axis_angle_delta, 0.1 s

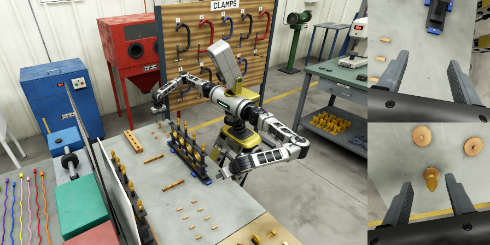R 338 -465 79, 0 1 -100, 100 -2 0, 45. L 394 347 206, -1 -61 -79, -100 2 0, 55. Base. Camera 955 956 1019, -43 -73 -53, -85 53 -4

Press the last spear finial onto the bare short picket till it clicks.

right position: -0.1 -1.7 -1.2; rotation: -0.67 -0.73 -0.11 0.3
left position: 0.0 0.0 0.0
base: 0.0 0.0 0.0
